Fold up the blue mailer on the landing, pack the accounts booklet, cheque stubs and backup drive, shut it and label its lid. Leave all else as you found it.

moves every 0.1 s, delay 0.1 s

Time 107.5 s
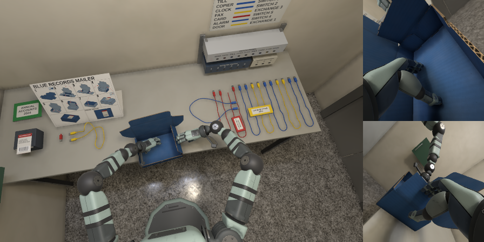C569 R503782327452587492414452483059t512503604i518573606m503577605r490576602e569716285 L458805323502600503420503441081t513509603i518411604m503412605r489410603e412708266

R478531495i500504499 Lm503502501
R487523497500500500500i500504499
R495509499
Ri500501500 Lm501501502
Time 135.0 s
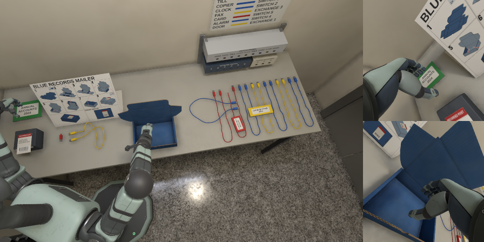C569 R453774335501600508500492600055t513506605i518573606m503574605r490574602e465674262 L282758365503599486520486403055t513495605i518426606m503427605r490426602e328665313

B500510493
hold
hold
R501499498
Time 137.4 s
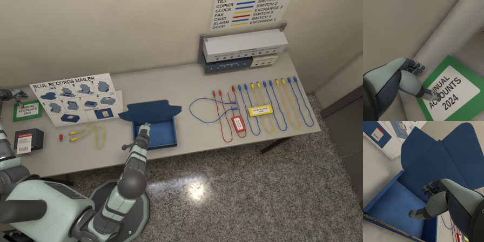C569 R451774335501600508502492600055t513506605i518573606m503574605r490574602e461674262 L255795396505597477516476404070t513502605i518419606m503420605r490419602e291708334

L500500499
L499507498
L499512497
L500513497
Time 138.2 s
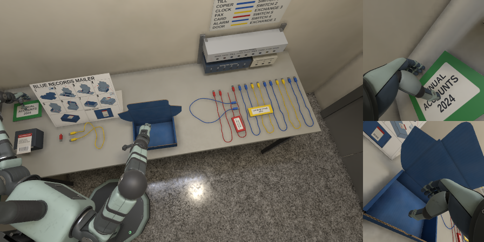C569 R452774335501600508502492600055t513506605i518573606m503574605r490574602e461674262 L255802395505597477516477404070t513502605i518419606m503420605r490419602e290713335

hold
hold
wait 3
L501498498
hold
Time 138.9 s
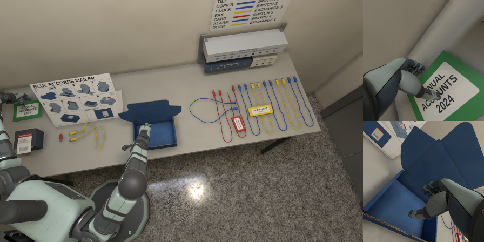C569 R452774335501600508502492600055t513506605i518573606m503574605r490574602e461674262 L255803395505597477516477404070t513502605i518419606m503420605r490419602e290713335

hold
hold
L502499496
L503500492
L505500485
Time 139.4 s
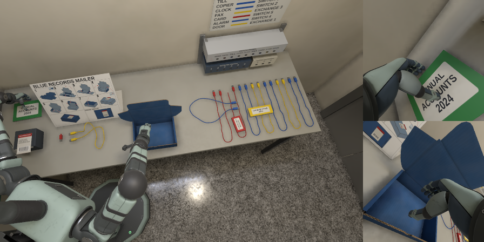C569 R452774335501600508502492600055t513506605i518573606m503574605r490574602e461674262 L255803394505597477516477404070t513502605i518419606m503420605r490419602e291713335

L508500477
L510500471
L511499470
L511499470
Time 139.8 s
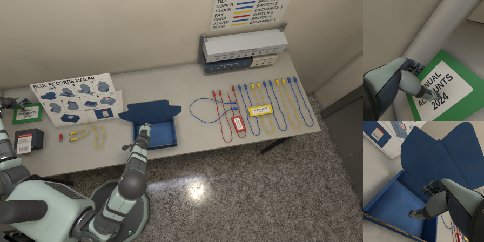C569 R452774335501600508502492600055t513506605i518573606m503574605r490574602e461674262 L258804386505597477516477404071t513502605i518419605m503419605r490419602e295706335

L510500471m500501500
L508500475
L506500481
L505500486
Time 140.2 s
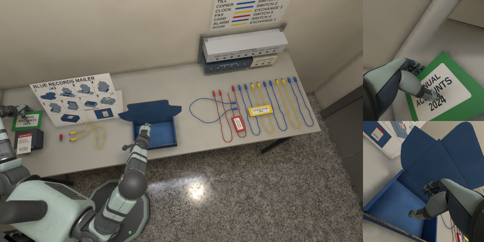C569 R452774335501600508502492600055t513506605i518573606m503574605r490574602e461674262 L263804374505597478516477404071t513502605i518419605m503419605r490418602e299700335

L504500489m500501500r499501501
L503500492
Lm500502500
Li500501500m500503500
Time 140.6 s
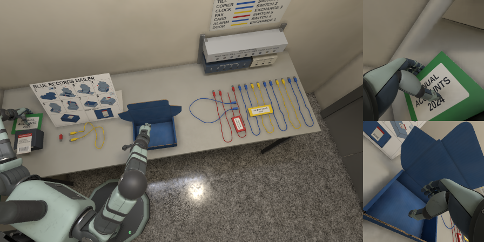C569 R452774335501600508502492600055t513506605i518573606m503574605r490574602e461674262 L264804370504597478516477404071t513502605i518419605m503418605r489417602e300698335

Lr501502500
Li500501500r501502500
Lm501503501
L501499498
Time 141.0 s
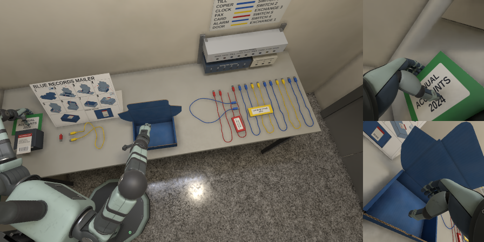C569 R452774335501600508502492600055t513506605i518573606m503574605r490574602e461674262 L264804369505597477516477404070t513502605i518419605m503419605r489419602e300698335

L501499497
L501499496r500499500
L501499495m500502500
hold
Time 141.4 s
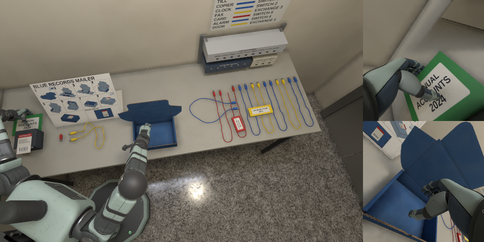C569 R452774335501600508502492600055t513506605i518573606m503574605r490574602e461674262 L264804369505597478516477404070t513502605i518419605m504419605r490419602e300698335

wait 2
L501498498m500503500
hold
L500496497
L500494497
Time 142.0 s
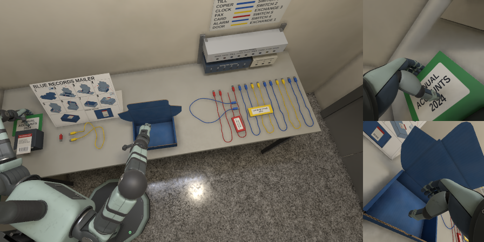C569 R452774335501600508502492600055t513506605i518573606m503574605r490574602e461674262 L265804368505597477516477404071t513502605i518419605m504419605r490418602e300697335

L501491497
L501488496i500502500
L501485495
L501483494m500504500r500501500
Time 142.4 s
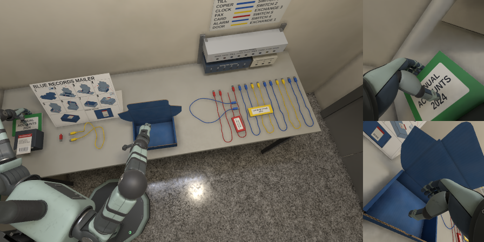C569 R452774335501600508502492600055t513506605i518573606m503574605r490574602e461674262 L265800368505597477516477404071t513502605i518418605m503418605r490418602e301695334

L501481493499500500500
L501481492i500503501
L501481491498500500500
L502481491
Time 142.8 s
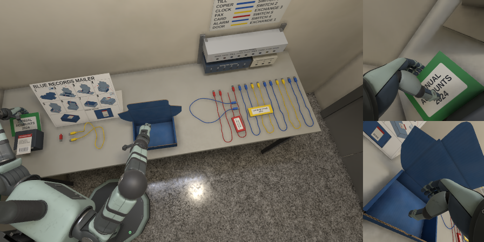C569 R452774335501600508502492600055t513506605i518573606m503574605r490574602e461674262 L265792366505597477516476404071t513502605i518419605m503419605r490419602e303689332

L502482491498500499500
L502483491498500499500m500504500
L501488493
L501495496499500500500
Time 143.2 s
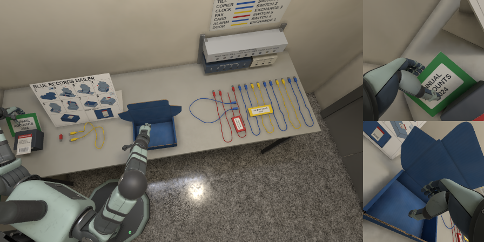C569 R452774335501600508502492600055t513506605i518573606m503574605r490574602e461674262 L266785363505596474516474405069t513502605i518420606m503421605r490419602e306684330

Lm500500501
L500499500i500499499m500497500
L500499500
L499507508501500500500i500498500
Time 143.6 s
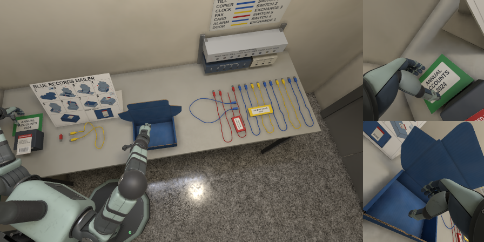C569 R452774335501600508502492600055t513506605i518573606m503574605r490574602e461674262 L266785362506596473516473405068t513502605i518421605m503421605r490419602e306683330

L497518520503500500500m500499500
L495524523503500501500
L496525518503499501500
L499524509
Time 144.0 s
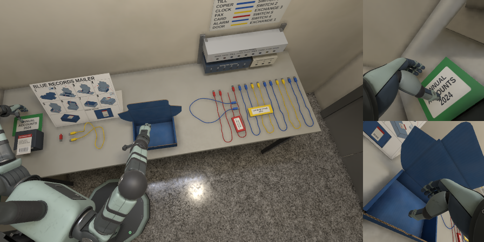C569 R452774335501600508502492600055t513506605i518573606m503574605r490574602e461674262 L264793371505597476516476404070t513502605i518419606m503420605r490419602e303690332

L501521501
L501517497
L501513496
L501507495
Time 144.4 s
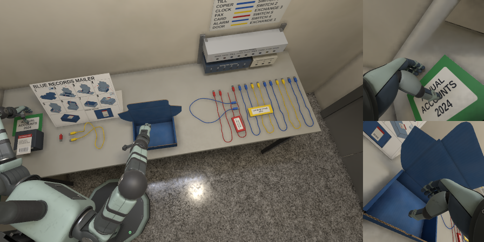C569 R452774335501600508502492600055t513506605i518573606m503574605r490574602e461674262 L264802372505597477517477404070t513502605i518419606m503420605r490419602e300697335

L501502494
L501499493
L502498492
L502498492
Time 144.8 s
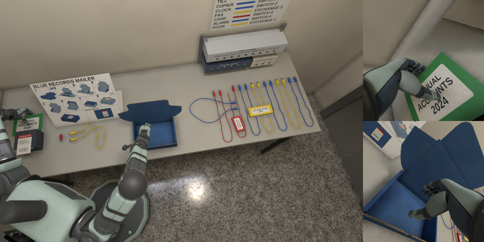C569 R452774335501600508502492600055t513506605i518573606m503574605r490574602e461674262 L264804370505597477517477404070t513502605i518419606m503420605r490419602e300698335

L502499493
L501499495
hold
hold
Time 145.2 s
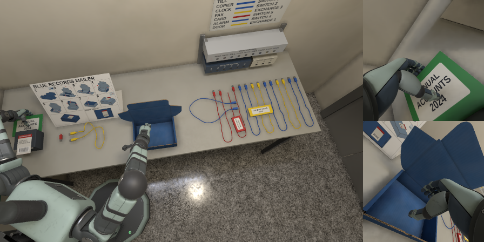C569 R452774335501600508502492600055t513506605i518573606m503574605r490574602e461674262 L265804368505597478517477404071t513502605i518419606m503419605r490419602e300697335

hold
L501499497
L501499496m500501500
Li500501500
L501498497i500502500m500502500
L501496496r500501500
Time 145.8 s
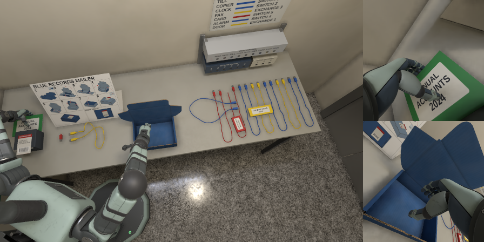C569 R452774335501600508502492600055t513506605i518573606m503574605r490574602e461674262 L265804367505597478517477404071t513502605i518418605m503418605r490418602e300697335

L501493496i500503500m500503500
L501491495
L501490493i500504500m500504500
L501489491r500502500
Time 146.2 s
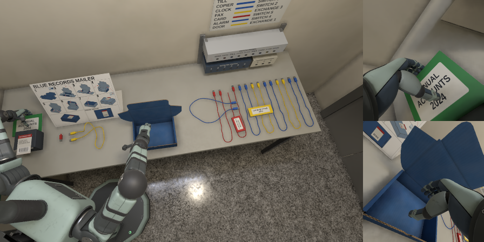C569 R452774335501600508502492600055t513506605i518573606m503574605r490574602e461674262 L265801367505597478516477404072t513502605i518418605m503417605r490418602e301695334

L501487490m500506501
L502487488i500506501r500503500
L502488487m500508501r500504500
L502488485i500508502
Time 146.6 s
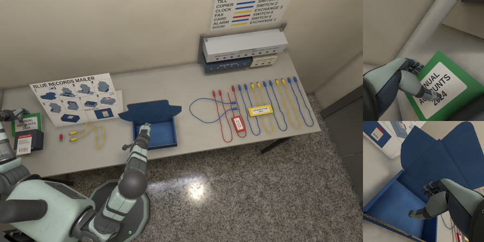C569 R452774335501600508502492600055t513506605i518573606m503574605r490574602e461674262 L265796366504598479516478404074t513502605i518416604m503415605r489416602e303691333

L502487484i500509502m500510500r500506501
L503487483i500511502m500511500
L503487482i500512502m501513500r500507501
L502488481i500512502
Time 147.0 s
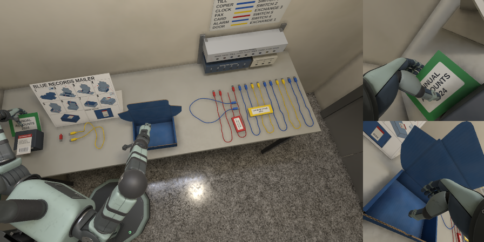C569 R452774335501600508502492600055t513506605i518573606m503574605r490574602e461674261 L266789363504598480516480403074t513502605i518415604m503415605r489417601e305685331

L503489480497500499500i500513502m501513501r500506501
L503490480m500514501
L503490481i500512502r500505501
L503491481i500512501m500514500
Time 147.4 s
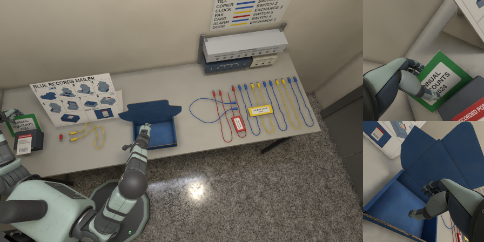C569 R452774335501600508502492600055t513506605i518573606m503574605r490574602e461674262 L266782358504598481516480403072t513502605i518418605m503417605r489421602e307680328

L503492481i500510501m501513500r500501500
L503492482r500497500
L503493482i500504501r500496499
L503493483i500501500m500505501r500496499
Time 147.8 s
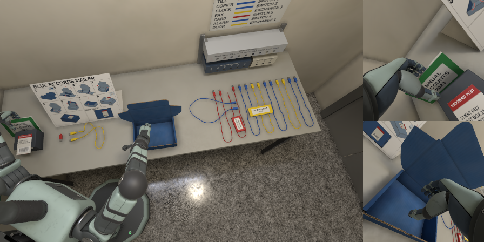C569 R452774335501600508502492600055t513506605i518573606m503574605r490574602e461674262 L267776353504598480516480403064t513502605i518427606m503425604r489423603e309675325

L503492484i500497500m500502502
L503492485i500495499m500499501r500499500
L503493486i500493499m500495500
L502494488i500494499m500492499
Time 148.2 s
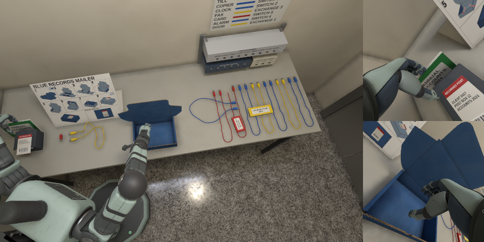C569 R452774335501600508502492600055t513506605i518573606m503574605r490574602e461674262 L269773346505597478516478404062t513502605i518426606m504428606r489419602e311672322

L502495489m500493499
L502497490i500498500
L501499492m500498500
L501500495
